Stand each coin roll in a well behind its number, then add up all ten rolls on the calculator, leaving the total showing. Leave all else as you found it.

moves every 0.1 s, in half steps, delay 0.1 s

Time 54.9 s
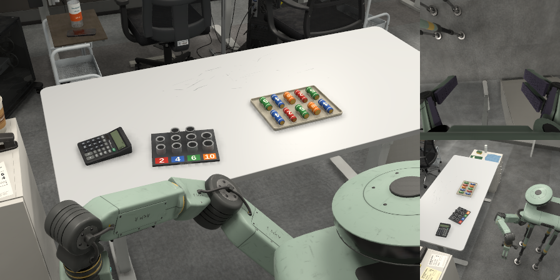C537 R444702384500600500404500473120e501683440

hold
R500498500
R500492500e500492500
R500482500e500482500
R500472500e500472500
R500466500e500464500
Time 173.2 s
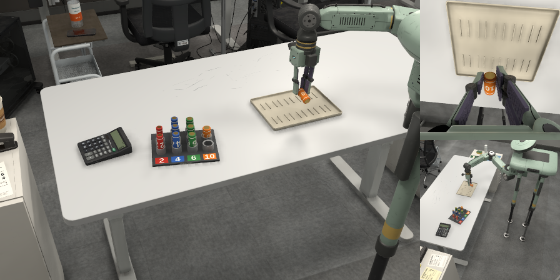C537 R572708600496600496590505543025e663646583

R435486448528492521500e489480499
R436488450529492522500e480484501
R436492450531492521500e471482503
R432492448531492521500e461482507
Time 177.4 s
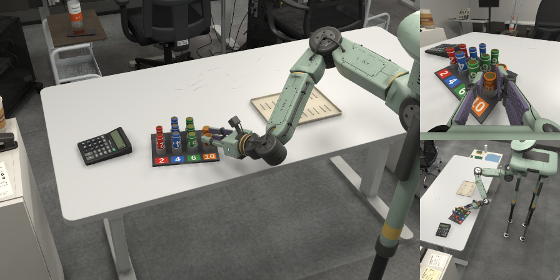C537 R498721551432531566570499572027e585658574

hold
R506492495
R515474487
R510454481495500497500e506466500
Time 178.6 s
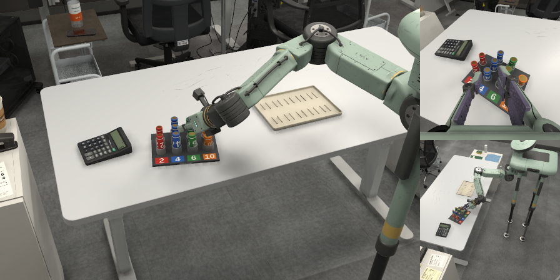C537 R479703540452565559578501563030e576650567

R422500480473510478500e440510436
R431502480479508484500e451508439
R442502484488504492500e460508447
R455504491495502497500
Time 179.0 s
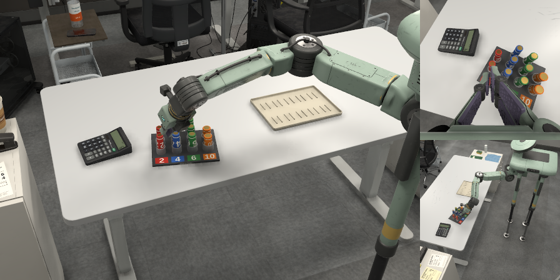C537 R463703536467581548582500557000e563653553

R469504495
R483504499
hold
hold
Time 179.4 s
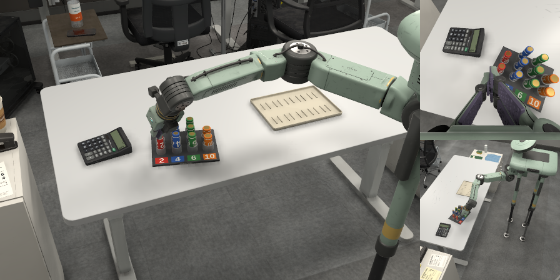C537 R458704535468582547583500556000e558654546

hold
B501502500
R500500500 B504507500
B508515500
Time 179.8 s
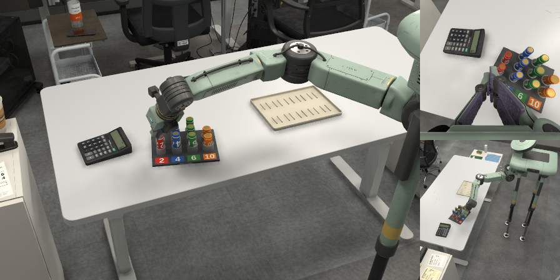C537 R457704535467582548583500556000e558654546

B512523500
B515529500
B517534500
B519537500
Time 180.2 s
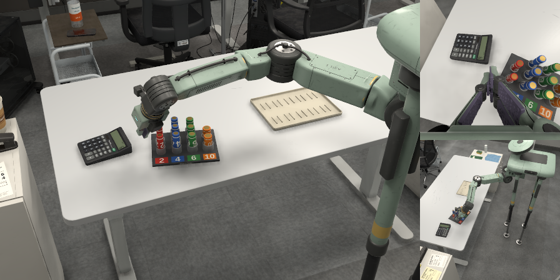C537 R445704536467582548583500556000e548654548

B520538500
B520538500
B519536500
B518533500
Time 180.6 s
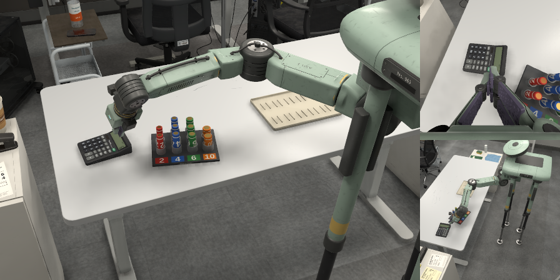C537 R427704539467582548583500556000e530654550

B515527500
B511520500
B507513500
B503506500
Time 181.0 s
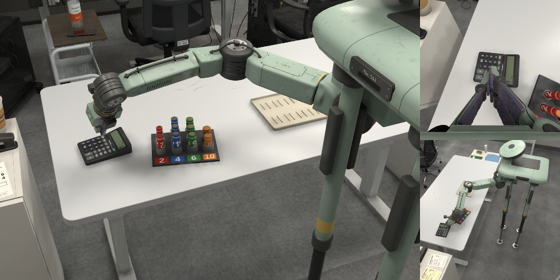C537 R414704540468582548583500556000e516654552

hold
hold
hold
hold
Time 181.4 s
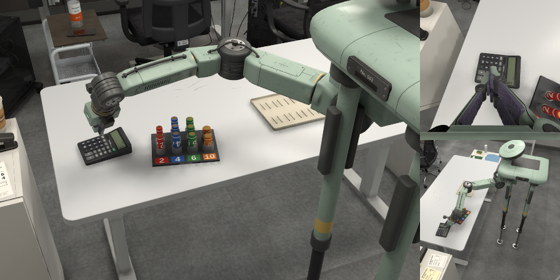C537 R414704540467582548583500556000e514654552

R505514509495500507500
R513528518490500513500
R515532521486500520500
R513532518481500527500
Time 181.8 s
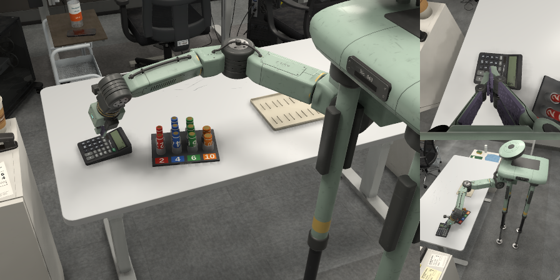C537 R415708543462581544582508556000e517656557

R511532516479500528500
R511532516479500528500
R511534516479500528500
R514536517482500526500e555542545
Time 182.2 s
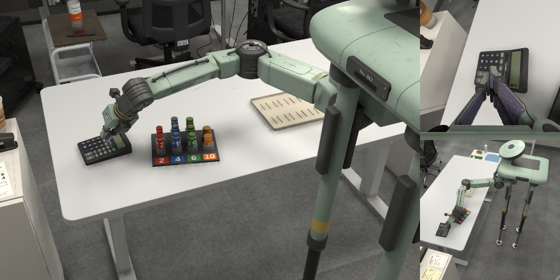C537 R418714546445577532578534553000e528665571

R516538518489500518500
R513536515
R508534509498498501500
R501528502
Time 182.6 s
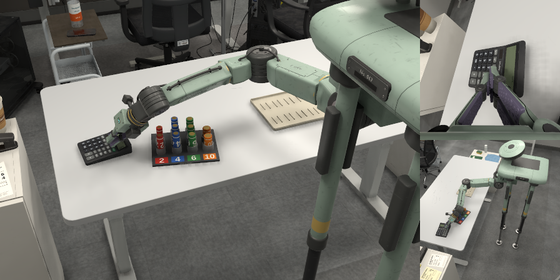C537 R421723550437573527574545550000e537673578

R500516500
hold
R501492502
R494482505
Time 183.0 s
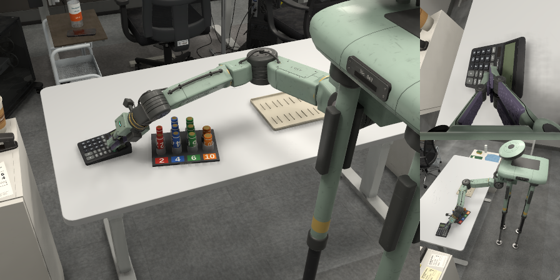C537 R421725550437573526573546550000e538675578

R462484527
R429494550
R414504560
R416506559
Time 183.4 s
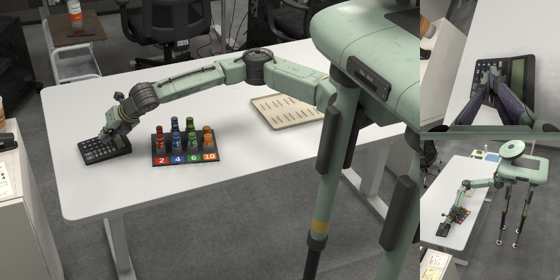C537 R410723557437573526574545550000e534673575

R451514534e468500472
R482520513
R498514501
hold
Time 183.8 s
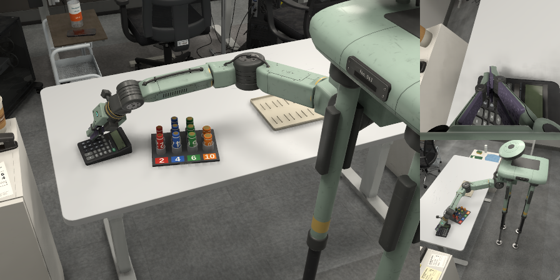C537 R402726563437573526574545550000e528674569

R500492500
R500482494
R500484466
R499494438
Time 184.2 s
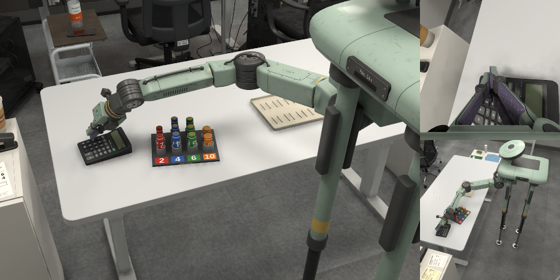C537 R402723562437573526574545550000e528673569

R497502423
R497506423
R499514453
R500520484
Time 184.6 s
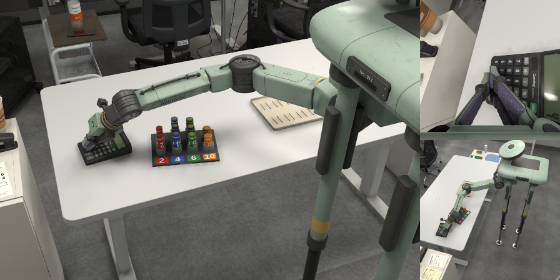C537 R401724547437573526573545551000e524674565

R500516500
R500504500
R500492500
R500482506e500484503
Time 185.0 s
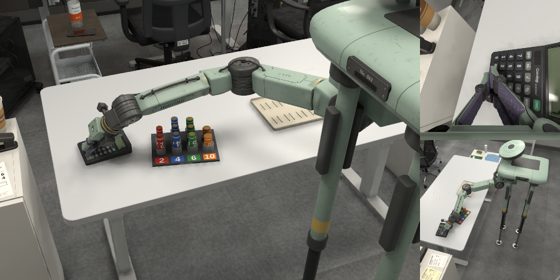C537 R401726546437573526573545550000e523675565

R493482532e502484506
R487490559e507494508
R485500571e505502506
R483502567e503502503
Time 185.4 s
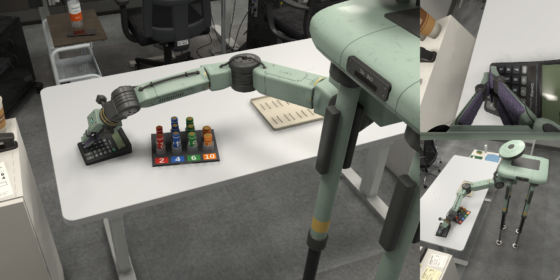C537 R400723554437573527574545550000e524673565

R491512542e501506502
R498520513
hold
hold
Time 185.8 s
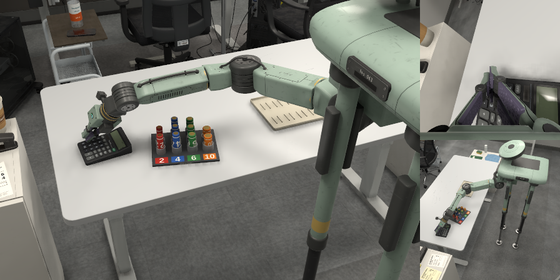C537 R398726562437573526573545550000e525674566

R499492498
R502482496
R507484481
R515496469
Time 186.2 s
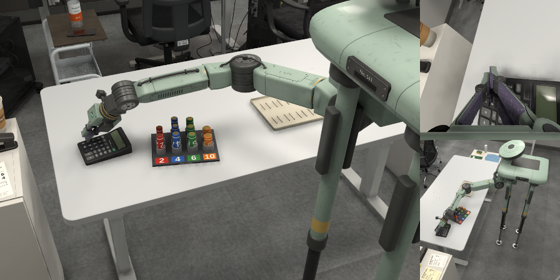C537 R398724561437573526573545551000e525674566

R512512477
R503520492
R500516500
R500504500
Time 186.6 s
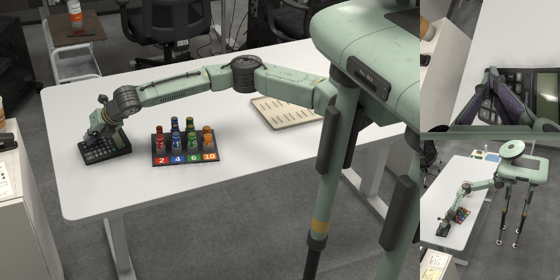C537 R400726557437573526573545550000e525675567

R500492500
R502482493
R505484459
R507496428e484494485
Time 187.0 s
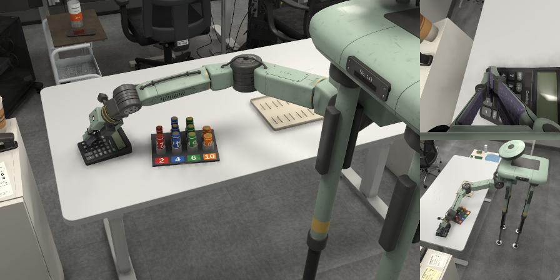C537 R401724554437573526573545550000e525674566

R506512442e490500488
R503522479e495506494
R500518500
R498504501
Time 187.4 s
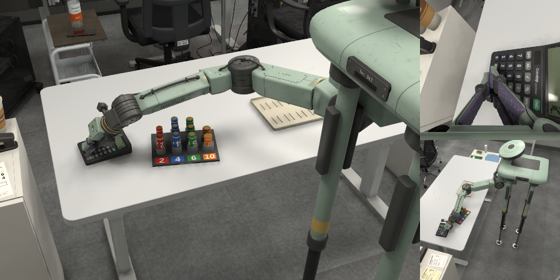C537 R402726546437573526573545551000e523674565

R498492501
R498482501
R498484501
R500494500
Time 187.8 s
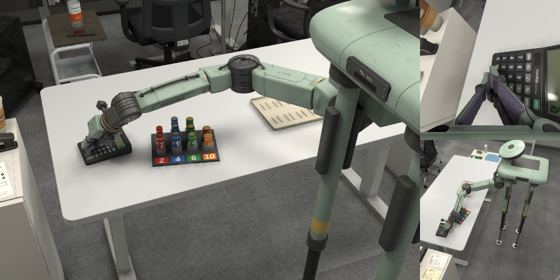C537 R401724546437573526573545550000e523673565

hold
hold
R495498531500502500500
R490498562
R486500575
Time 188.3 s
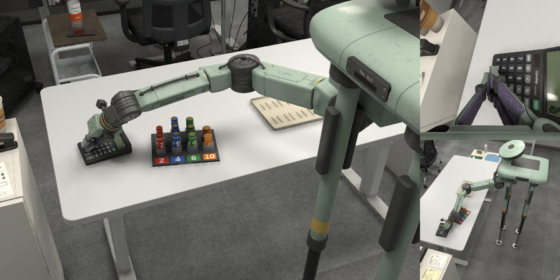C537 R401723548437573527574545550000e523673565

R486502567
R491510539
R498520513
R500516500
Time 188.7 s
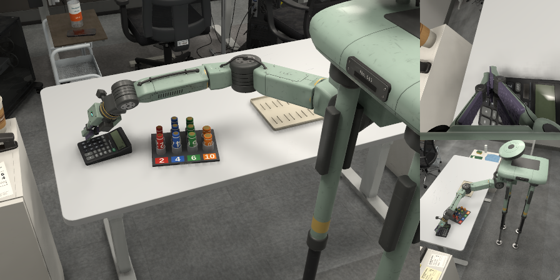C537 R398724562437573527574545550000e525674566

R500504500
R500492500
R506482498e502484506
R537480494e530480532
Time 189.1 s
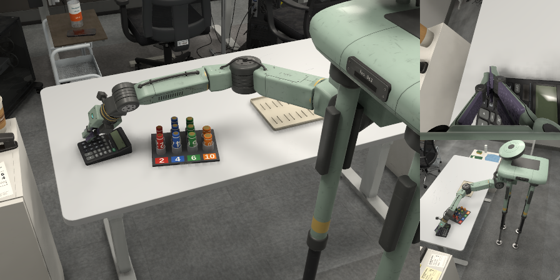C537 R398726562437573527574545550000e525675566

R566490494e550492549
R550508497
R517522498
R500520500
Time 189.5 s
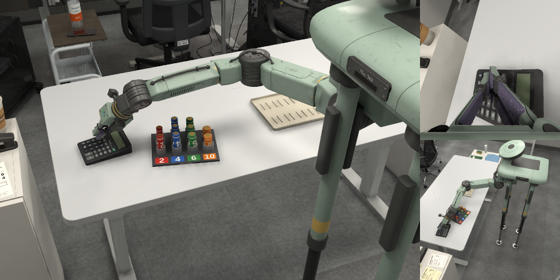C537 R408723561437573527574546550000e532673573

R500504500
R500492500
R496482495
R487484472
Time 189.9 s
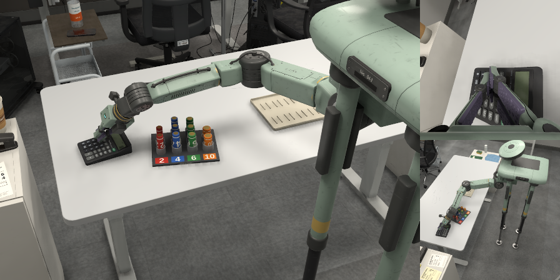C537 R408725561437573527574545550000e532674573

R477494446
R472504437
R474508438
R485516461
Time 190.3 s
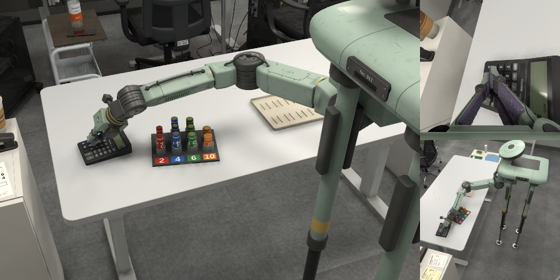C537 R404723551437573527574545550000e526673568

R494520487
R498514501
R500504500
R500492500
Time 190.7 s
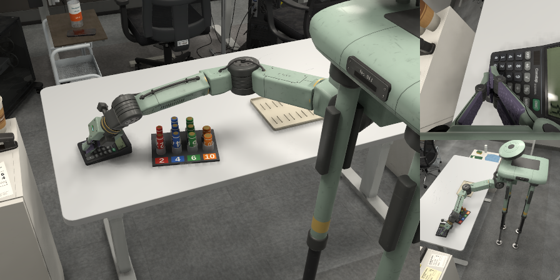C537 R402726546437573527574545550000e523675564

R500482506
R497482542e508482512
R493494575
R494510561
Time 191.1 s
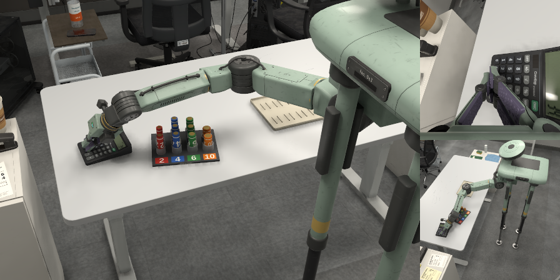C537 R401724549437573527574545550000e524673565

R497520518
R500516500
R500504500
R500492500
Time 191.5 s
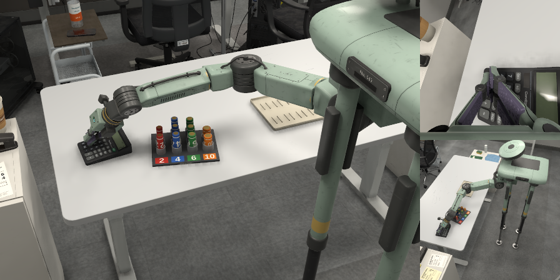C537 R400726557437573527574545550000e525674567

R497482503
R478484511
R460498518
R468514512
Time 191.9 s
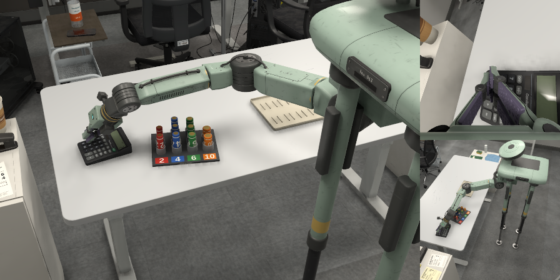C537 R399723558437573527574545550000e524673566

R488522505
hold
hold
R500492500
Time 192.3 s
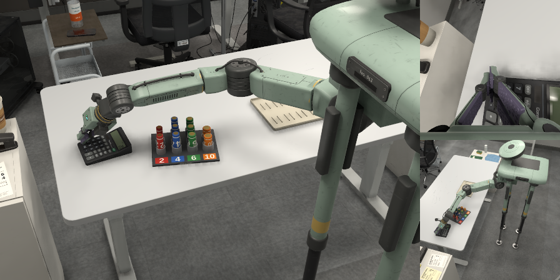C537 R394726560437573527574545550000e521675562

R503482495
R517482464
R534492432e512492514
R542500420e510494512
